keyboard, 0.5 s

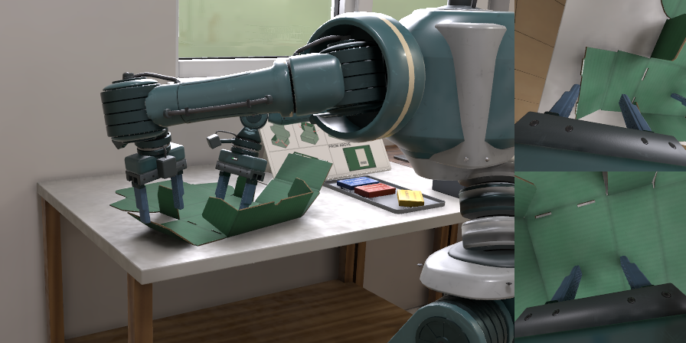R -45 447 1510, -22 95 -22, -70 0 71, 70. L -174 402 1326, 11 99 11, 71 -16 69, 71. Base. Camera 465, 1 23 97, 100 -3 0

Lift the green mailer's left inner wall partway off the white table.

L> a16 f24 s15 i2 l2 x2
